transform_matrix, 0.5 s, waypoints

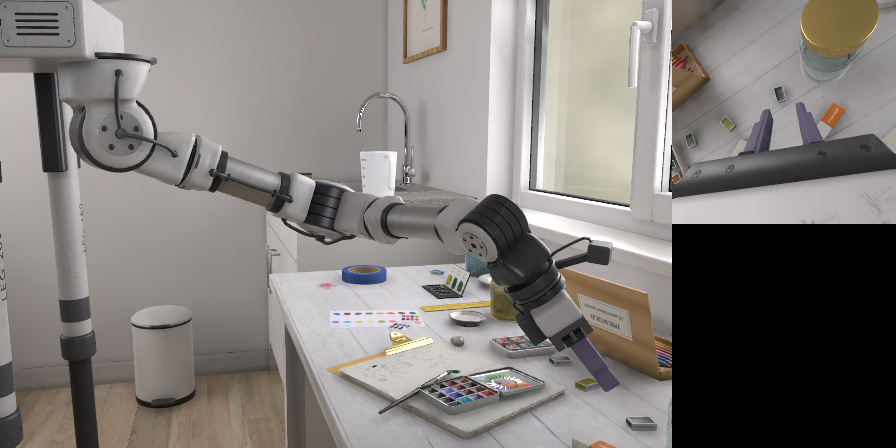R 867 -231 75, 60 -11 -79, -24 -97 -4, 33. Base. Camera 482 -920 367, 9 99 -15, 100 -9 -1
matrix: 0.765 -0.236 0.599 0.867 -0.209 -0.971 -0.115 -0.231 0.609 -0.038 -0.792 0.075; gripper: 0.033
base: 0.000 0.000 0.000

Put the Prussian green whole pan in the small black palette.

matrix: 0.760 -0.133 0.636 0.920 -0.103 -0.991 -0.084 -0.234 0.641 -0.001 -0.767 0.021
